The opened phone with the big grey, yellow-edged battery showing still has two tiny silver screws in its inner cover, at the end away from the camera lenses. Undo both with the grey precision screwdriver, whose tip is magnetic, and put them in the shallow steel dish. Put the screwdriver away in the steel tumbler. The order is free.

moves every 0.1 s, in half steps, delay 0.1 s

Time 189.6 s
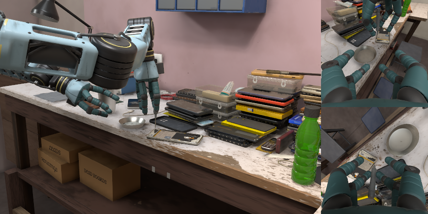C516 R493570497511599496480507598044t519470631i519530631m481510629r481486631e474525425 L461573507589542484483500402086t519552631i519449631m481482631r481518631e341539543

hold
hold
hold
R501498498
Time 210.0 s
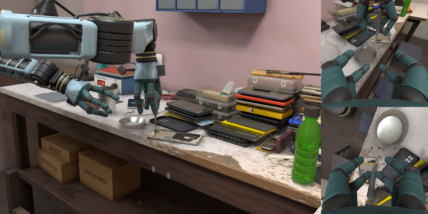C516 R493571499508599491526507596044t519470631i519530631m481510629r481486631e474516429 L461573507589542484483500402086t519552631i519449631m481482631r481518631e341538543

R499488497
R498486499500504500500
R499486502501524498500
R502490505500550500500
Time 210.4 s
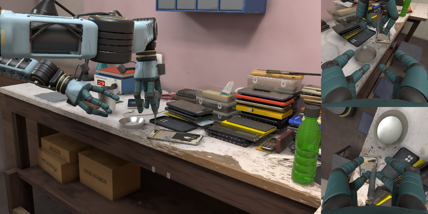C516 R493569499507599491527507596044t519470631i519530631m481510629r481486631e474515429 L461573507589542484483500402086t519552631i519449631m481482631r481518631e341538543

R509494512500588500500
R512496513500618500500
R517498512500640500500
R520498509500648500500
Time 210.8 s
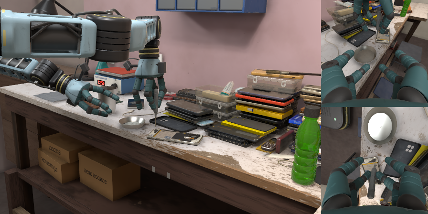C516 R494568500504599489553507585044t519470631i519530631m481510629r481486631e472515433 L461573507589542484483500402086t519552631i519449631m481482631r481518631e341538543

R522500504500652500500
R523500500500654500500
R522500493500654500500
R521500488500654500500
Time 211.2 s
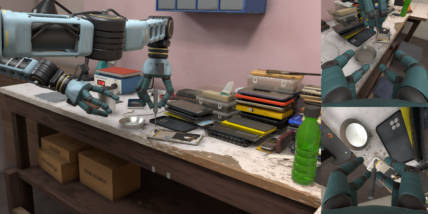C516 R497568502494599490599508512044t519470631i519530631m481510629r481486631e469515438 L461573507589542484483500402086t519552631i519449631m481482631r481518631e341539543

R519500483498654499500
R516500480498654499500
R513500477500654500500
R507498475500654500500
